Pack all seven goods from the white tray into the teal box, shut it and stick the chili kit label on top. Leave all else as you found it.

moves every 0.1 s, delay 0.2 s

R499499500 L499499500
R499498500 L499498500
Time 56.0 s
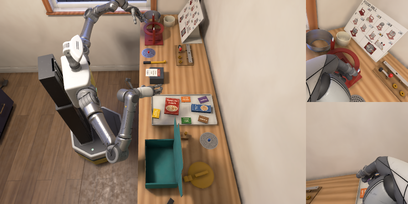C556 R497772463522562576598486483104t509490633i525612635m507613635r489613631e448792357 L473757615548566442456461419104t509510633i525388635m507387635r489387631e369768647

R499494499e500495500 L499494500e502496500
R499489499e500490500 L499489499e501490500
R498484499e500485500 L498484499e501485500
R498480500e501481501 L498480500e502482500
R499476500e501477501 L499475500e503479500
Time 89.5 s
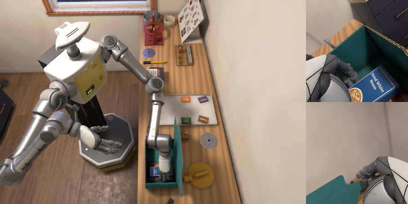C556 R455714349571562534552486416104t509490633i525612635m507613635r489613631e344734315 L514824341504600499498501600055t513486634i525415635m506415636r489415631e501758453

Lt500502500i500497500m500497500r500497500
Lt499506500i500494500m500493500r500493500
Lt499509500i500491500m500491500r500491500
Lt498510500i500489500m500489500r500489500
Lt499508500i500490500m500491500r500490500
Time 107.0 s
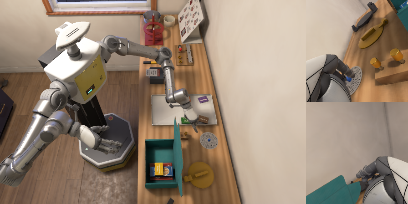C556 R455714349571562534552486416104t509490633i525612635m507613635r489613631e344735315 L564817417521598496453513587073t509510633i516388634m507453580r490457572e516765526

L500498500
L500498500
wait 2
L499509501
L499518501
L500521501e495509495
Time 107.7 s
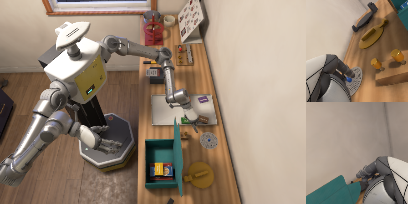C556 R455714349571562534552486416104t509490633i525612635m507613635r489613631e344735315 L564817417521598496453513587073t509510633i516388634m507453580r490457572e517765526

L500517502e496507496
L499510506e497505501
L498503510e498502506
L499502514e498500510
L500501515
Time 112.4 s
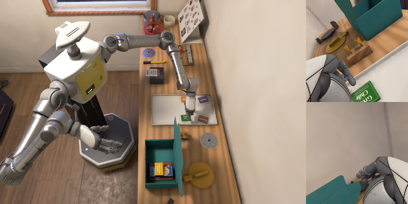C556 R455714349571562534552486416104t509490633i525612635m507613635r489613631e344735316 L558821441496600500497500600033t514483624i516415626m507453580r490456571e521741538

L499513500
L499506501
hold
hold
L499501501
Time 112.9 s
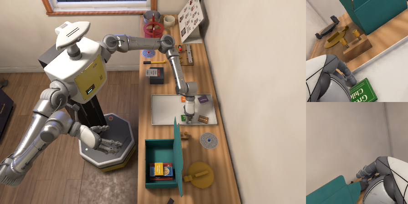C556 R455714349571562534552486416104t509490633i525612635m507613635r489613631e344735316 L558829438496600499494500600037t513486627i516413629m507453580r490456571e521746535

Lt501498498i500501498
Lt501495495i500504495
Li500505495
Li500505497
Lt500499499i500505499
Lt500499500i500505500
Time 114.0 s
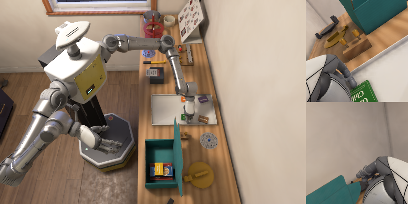C556 R455714349571562534552486416104t509490633i525612635m507613635r489613631e344735316 L558829438496600499494500600027t515481622i517423624m507453580r490456571e521746535

Lt500495499i500505499
Lt501494499i501506499m500500497r500500497
Lt500493499i501507498m500500497r500500497
Lt500492499i501508498m500500497r500500497
L499498501t500491498m500500497r500500497
L499488501t500491498i501509497m500500497r500500497e502491500
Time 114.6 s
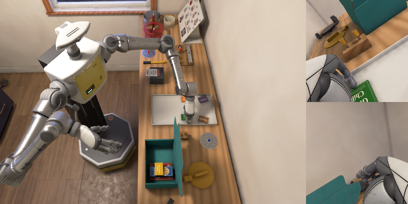C556 R455714349571562534552486416104t509490633i525612635m507613635r489613631e344735316 L558829438496600500494500600026t515480623i517423624m507453576r490456567e521746535

L498475500
L491462499499500499500t500491498m500500497r500499497
L480457498499500498500
L466463496498500497500t500491498m500499497
L453474494497501497500t500491498r499499499
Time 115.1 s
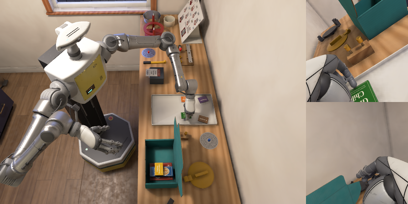C556 R455714349571562534552486416104t509490633i525612635m507613635r489613631e344735316 L556820438497600499494501600026t515480622i517423624m507453571r490456563e521740538

L447480493497501497500
L447481490498501496500
L449483483498501497500t500491498r500499499
L453484476498501498500
L461486466
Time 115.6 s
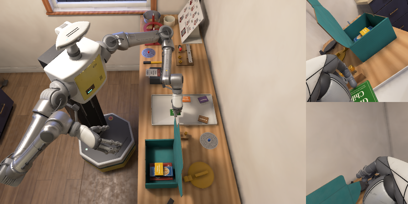C556 R455714349571562534552486416104t509490633i525612635m507613635r489613631e344735316 L533805434504600496495505600027t515480622i517423624m507452568r489454561e518737547

L470489457
L479492450e512511448
L487494447500501501500
L491495446501501502500
L493497446501501503500
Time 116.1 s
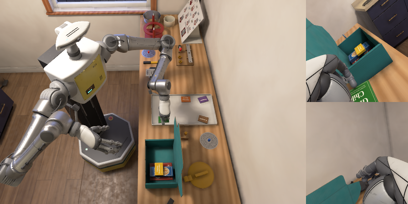C556 R455714349571562534552486416104t509490633i525612635m507613635r489613631e344734316 L515799414506600494496506600027t515480622i517423624m507452568r489454560e522745530

L494497446
L494496446500500502500
L495496446501500502500
L495496446501500502500
L495497447500500502500
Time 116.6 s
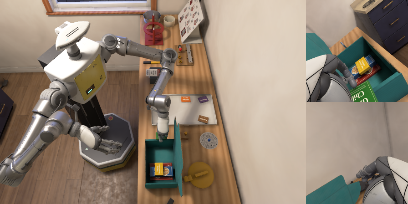C556 R455714349571562534552486416104t509490633i525612635m507613635r489613631e344734316 L511798385501600496497504600027t515480622i517423624m507452568r489454560e524747499

L495498447500500502500e484494445
L495504449500500501500e480496445
L496514455500500501500
L498532471
L500544489
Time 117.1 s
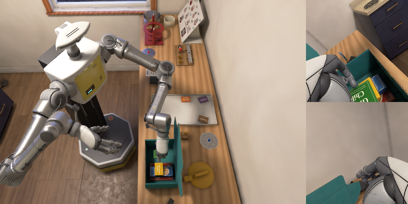C556 R455715349571562534552486416104t509490633i525612635m507613635r489613631e344734315 L508798355497600500497500600027t515480622i517423624m507452568r489454560e516744470

L501542500
L501531503
L501517502
hold
hold
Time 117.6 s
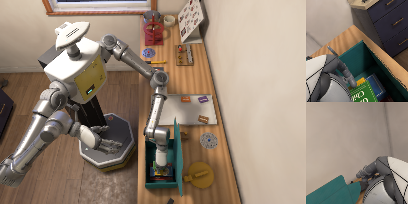C556 R455714349571562534552486416104t509490633i525612635m507613635r489613631e344734315 L507816347496600500497500600027t515480622i517423624m507452568r489454560e508754461

L499499502
Lt500493499i501507498
Lt500498500i500502500
L500498502t500501500i500499500
hold
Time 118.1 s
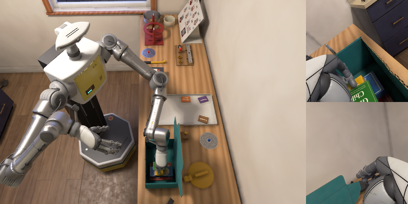C556 R455714349571562534552486416104t509490633i525612635m507613635r489613631e344734315 L507818347497600499497501600027t515480622i517423624m507452568r489454560e508755461

Lt500502500i500498500
Lt499503502i499495500m500501503r500501503
Lt498506505i499492503m500501507r500501506
Lt498508509i500490507m500502508r500501507
Lt497512509i500489509m500500507r500501506
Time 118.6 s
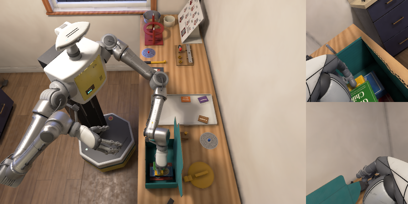C556 R455714349571562534552486416104t509490633i525612635m507613635r489613631e344734315 L507818347497600499497501600030t514482623i517420624m507452569r489454561e508755461

Lt497512506i500491508m500500505r500501505
Li500489505r500501504
Lt499507500i500485502m500500502
Lt499509500i501482499r500501501
Lt498511499i501484497
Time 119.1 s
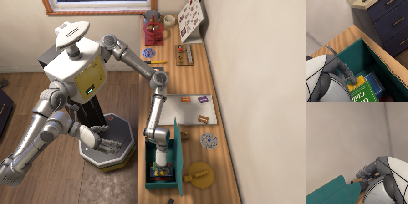C556 R455714349571562534552486416104t509490633i525612635m507613635r489613631e344734315 L507817347497600499497501600052t511498634i516406635m507453579r489456570e508755461

Li501488496
Li500497499
Li500502501
Li499504502
hold
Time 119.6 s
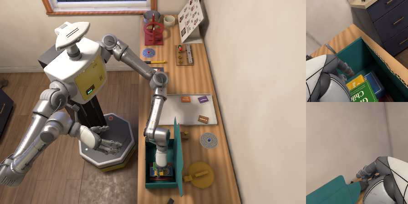C556 R455715349571562534552486416104t509490633i525612635m507613635r489613631e344734315 L507818347496600499497501600075t509510633i517383632m507453580r489457571e508755461

hold
hold
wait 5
L499496501
L499487502
L499476502
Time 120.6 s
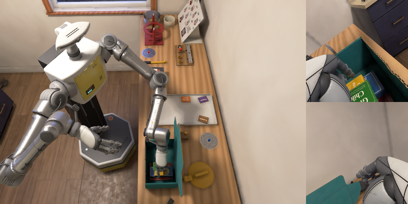C556 R455714349571562534552486416104t509490633i525612635m507613635r489613631e344734315 L507817347496600499497501600074t509510633i516388634m507453580r489457571e508755461

L500462503e508477499
L500453508500501500500e512471504
L501458523500502500500e517477518
L502472539500503500500e521485534
L503487551500504500500e521494544
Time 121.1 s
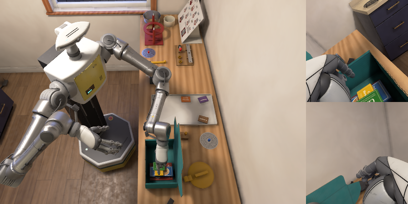C556 R455714349571562534552486416104t509490633i525612635m507613635r489613631e344734315 L507800349497600499498501600074t509510633i516388634m507453580r489457571e512746463

L503497556501505500500
L503502557501505500500
L502503557501505500500
L502503556501505500500
L503502556500505500500
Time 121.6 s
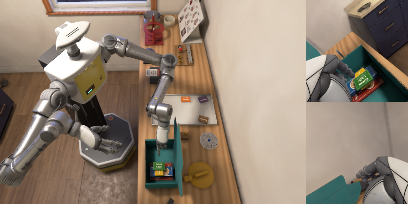C556 R455714349571562534553486416104t509490633i525612635m507613635r489613631e344734316 L509796376498600499505501600074t509510633i516388634m507453580r489457571e522743487

L503502557500505499500
L502503557501505500500
L503503557501505500500e498489550
L504503556501505500500e496484551
L507504556500505499500
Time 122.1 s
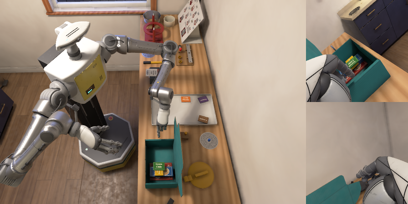C556 R455714349571562534553486416104t509490633i525612635m507613635r489613631e344735316 L511797405500600498514502599074t509510633i516388634m507453580r489457571e525742515

L512505555499505499500
L522508550498505498500
L531510542497505498500
L541512529496505497500
L548513515495505496500
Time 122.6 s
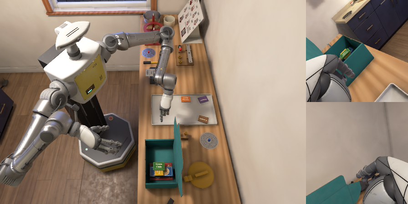C556 R455714349571562534552486416104t509490633i525612635m507613635r489613631e344735316 L518800432503600495523504597074t509510633i516388634m507453580r489457571e520734543

L550513501494504496500
L550512492494503495500
L549512487494502495500
L548511484494502495500
L547512483494502496500e507522467
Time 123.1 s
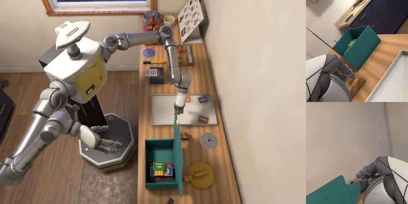C556 R455714349571562534552486416104t509490633i525612635m507613635r489613631e344735316 L545807435509598484531512594074t509510633i516388634m507453580r489457571e519735545

L548512483494502495500e507523462
L548511482494502495500e504523460
L546511483494502495500
L537509486495502496500
L525506491497501497500
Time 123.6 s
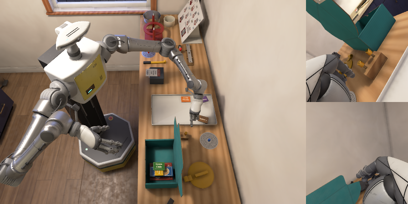C556 R455714349571562534552486416104t509490633i525612635m507613635r489613631e344734316 L571813425514595473536521591074t509510633i516388634m507453580r489457571e522747528

L512502496
hold
hold
hold
hold
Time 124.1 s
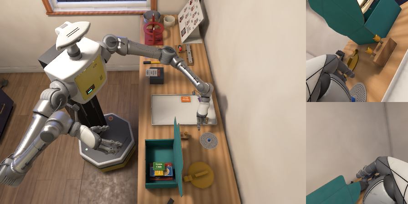C556 R455714349571562534552486416104t509490633i525612635m507613635r489613631e344735316 L581815421517593469538523590074t509510633i516388634m507453580r489457571e522753515

L499509501
L498518501
L498521501
L498516501
L492509504
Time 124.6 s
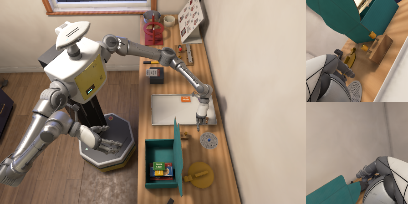C556 R455714349571562534552486416104t509490633i525612635m507613635r489613631e344735316 L580821421517593469538523590074t509510633i516388634m507453580r489457571e522755514

L485503506e498500515
L480502508e498500520
L479502509t500498501e497501521
L478502509e497500521
L477502508t500497501e497500519
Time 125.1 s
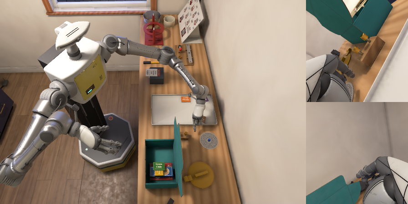C556 R455714349571562534552486416104t509490633i525612635m507613635r489613631e344735316 L574824423518593469538522590075t509512632i516388634m507453580r489457571e521757519

L477501508e496500519
L478501508t500496501e496500517
L480501508e496500515
L482502507e497500512
L488502504
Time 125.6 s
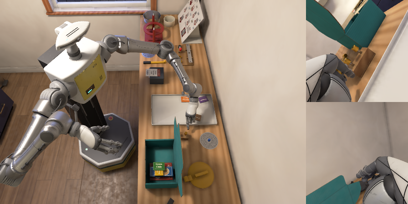C556 R455714349571562534552486416104t509490633i525612635m507613635r489613631e344735316 L564824427518593469538522590074t509511633i516388634m507453580r489457571e519755531

hold
L498502501
Lt500497501
hold
L499497502t501493501i500508501
L500488503500500502500t501490501i500511501
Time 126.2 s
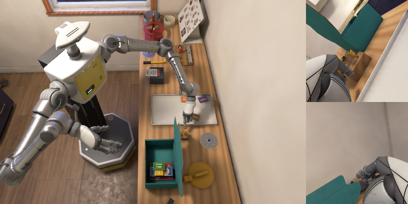C556 R455714349571562534552486416104t509490633i525612635m507613635r489613631e344735316 L560824428518594470538522590074t509510633i516388634m507453580r489457571e519753534

L502484505502499503500t502489501i500513501
L504487509505499504500t502490500i500510500
L506494512508499506500t502490498i500510496
L508498513509499506500t502491495i500511493
L508499513509499506500t502491492i500510490
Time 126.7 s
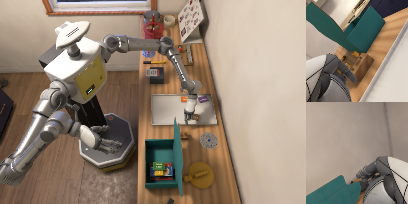C556 R455714349571562534552486416104t509490633i525612635m507613635r489613631e344735316 L561819431514596475536519591051t511496634i516404635m507453580r489457571e520750535

L508499513509499506500t502491490i500504495
L508499512509500506500t501496495i500504495
L507500512509500506500t501497496
L507500512508499505500t500498498i500503498e505493484
L506500511508499505500
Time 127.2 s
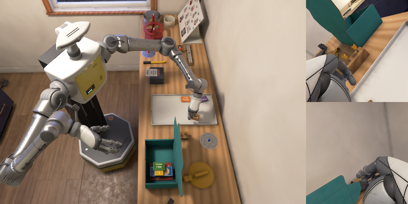C556 R455714349571562534552486416104t509490633i525612635m507613635r489613631e344735316 L566819438502600491534508594032t514483624i516417625m507453580r489457571e522746530

L504499507506500503500t499500503i500502500
L501499504t500497502i501505499m500500498r500499498
Lt500500501i500500499m500500501r501500500
Lt501499498i500498500m500500501r500500501
hold
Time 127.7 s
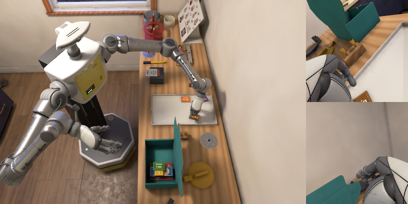C556 R455714349571562534552486416104t509490633i525612635m507613635r489613631e344735316 L568820442496600501533500595027t514481624i517421623m507453579r489456570e524744525

L502501500500499500500t499503501i499495503
L508505498500497500500t499506504i500494505
L510512497500497500500t499505504
L510518497500498500500
L506520499500498500500
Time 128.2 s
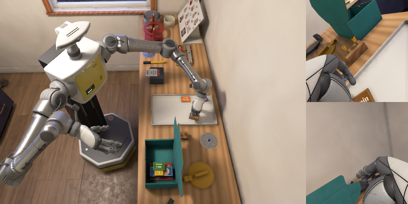C556 R455714349571562534552486416104t509490633i525612635m507613635r489613631e344735316 L570821441496600501530500595035t514485626i516413627m507453580r489457572e524744523

L502516500
L500509501
L499503501
hold
hold
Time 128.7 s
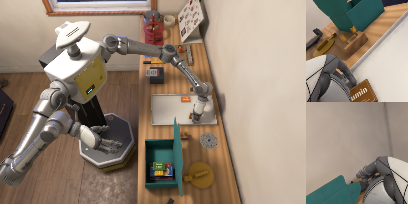C556 R455714349571562534552486416104t509490633i525612635m507613635r489613631e344735316 L573829440496600501528500596036t513485627i517412628m507453580r489457572e523750517

Lt500501500
Lt501497496i500504496
Lt501495495i500505495
L499500501i500505496
Li500505499
Li500505500
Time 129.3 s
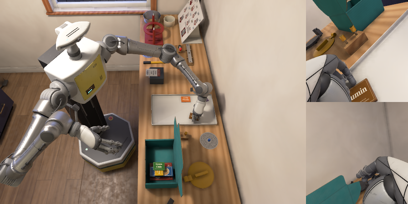C556 R455714349571562534552486416104t509490633i525612635m507613635r489613631e344735316 L573830440496600501528500596030t514482623i517417624m507453580r489457572e523750517

Lt500499500i500505500
Lt500498500i500505500
Lt500500501i500501500
Lt500497500i500503499m500500499r500500499
Lt500495500i501504498m500500497r500500497
Lt500495500m500500496
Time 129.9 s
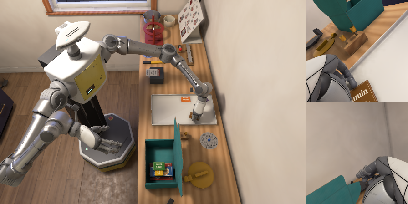C556 R455714349571562534552486416104t509490633i525612635m507613635r489613631e344735316 L573829440496600501528500596027t514481622i517423624m507453580r489457572e523750517

Lt501494499i501505499r500500497
Lt501493499i501506499m500500497r500500497
Li501507498m500500497r500500497
Lt501492499i501508498m500500497r500500497
L499493501t501491499i501509498m500500497r500499497
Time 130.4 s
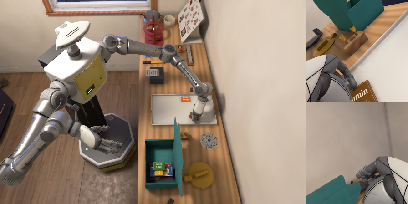C556 R455714349571562534552486416104t509490633i525612635m507613635r489613631e344735316 L573829440496600501528500596026t515481622i517423623m507453575r489457567e523750517

L499482501
L495468500499500499500t501491498m500500497r500499497e503481512
L485459499498499499500e502475524
L472460498498498498500t501491498m500500497r500499498e500475531
L457472496497497497500e496480536
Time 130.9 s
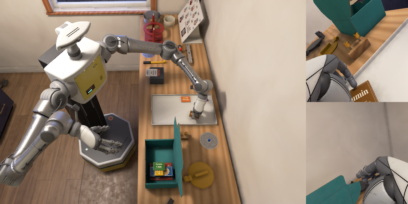C556 R455714349571562534552486416104t509490633i525612635m507613635r489613631e344735316 L572820440497600500528501596026t515480623i517423624m507453571r489455563e524746521

L448482494496497496500t501491498m500499498r500499499e494483534
L445486494496497496500
L445486492496497496500
L445486490496497496500
L447486485496497497500
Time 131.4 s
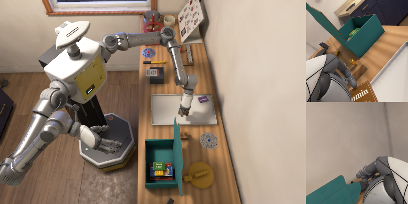C556 R455714349571562534552486416104t509490633i525612635m507613635r489613631e344735316 L548808437505600495523504597027t515480622i517423624m507452568r489454561e521734539

L450486478496496498500
L455488470498496499500
L461489462499496500500
L470491456499496501500
L477493451500496501500
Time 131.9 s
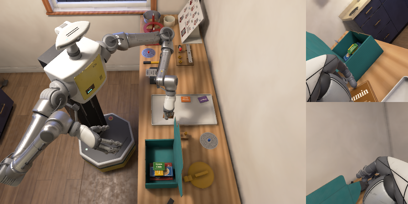C556 R455714349571562534552486416104t509490633i525612635m507613635r489613631e344735316 L522801425510599491516507598027t515480622i517423624m507452568r489454561e520736542

L484494448500496502500
L489495446501496503500
L493496446501496503500
L495497446501497503500
L495497447501497503500e497498442
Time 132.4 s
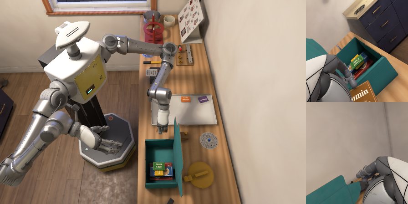C556 R455714349571562534552486416104t509490633i525612635m507613635r489613631e344734316 L512798397507600493509506599027t515480622i517423624m507452568r489454561e524746516

L495496447502496503500
L495496446501496503500
L495496446501497503500
L495499447501497503500
L496504448501496502500
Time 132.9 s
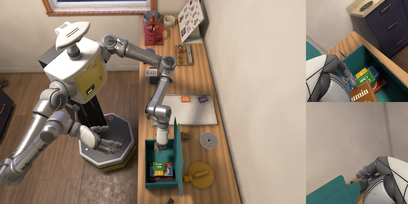C556 R455714349571562534552486416104t509490633i525612635m507613635r489613631e344734315 L509797368500600497502503600027t515480622i517423624m507452568r489454561e521745485

L497517459500497502500
L499535477
L501543493499499500500
L501537501e490518494
L501523503e494510497
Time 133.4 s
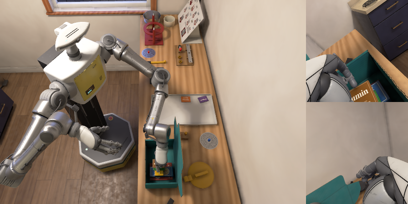C556 R455715349571562534552486416104t509490633i525612635m507613635r489613631e344734315 L507807346496600500498500600027t515480622i517423624m507452568r489454561e511748461

L500509502e496506497
L500502502500500499500
hold
hold
hold
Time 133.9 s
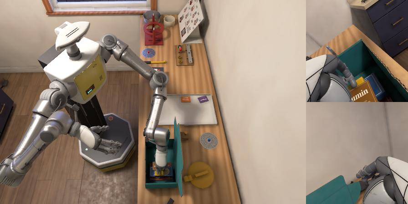C556 R455714349571562534552486416104t509490633i525612635m507613635r489613631e344734316 L507816347496600500498500600027t515480622i517423624m507452568r489454561e508754460

hold
L501498502
hold
L500499502
hold
hold
